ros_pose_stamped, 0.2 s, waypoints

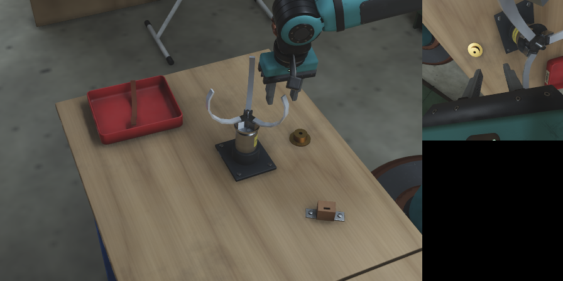R 506 -120 142, 0 -15 -99, 100 -2 0, 44. Camera 906 810 988, -18 -69 -70, -97 25 0
pose: {position: {x: 0.5060, y: -0.1203, z: 0.1416}, orientation: {x: 0.714, y: 0.696, z: -0.055, w: 0.054}}
gripper: {position: 0.0442}

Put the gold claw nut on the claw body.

pose: {position: {x: 0.4707, y: -0.1179, z: 0.1023}, orientation: {x: 0.657, y: 0.754, z: -0.019, w: 0.020}}
